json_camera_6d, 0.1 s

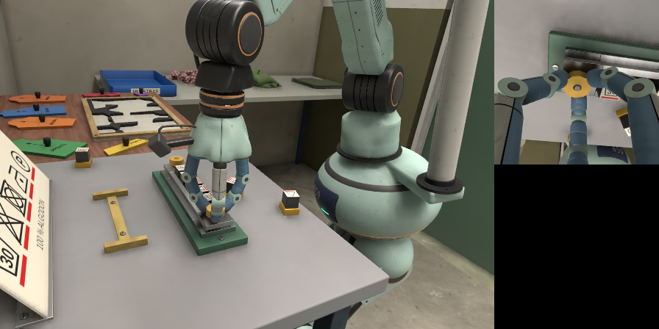R -47 65 519, -8 91 40, -11 -41 91, 20, tips 0 -17 146, 16 10 146, -13 11 146. Base. Camera 323, 8 -92 -39
{"arm": {"position": [-0.047, 0.065, 0.519], "rotation": [-0.991, -0.032, -0.129, -0.105, -0.406, 0.908], "gripper": 0.020, "thumb": [0.000, -0.017, 0.146], "index": [0.016, 0.010, 0.146], "middle": [-0.013, 0.011, 0.146]}, "base": [0.000, 0.000, 0.000]}

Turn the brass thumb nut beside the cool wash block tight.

{"arm": {"position": [-0.048, 0.065, 0.519], "rotation": [-0.992, -0.036, -0.122, -0.097, -0.406, 0.909], "gripper": 0.028, "thumb": [0.001, 0.014, 0.126], "index": [-0.026, -0.005, 0.113], "middle": [0.017, -0.021, 0.112]}, "base": [0.000, 0.000, 0.000]}
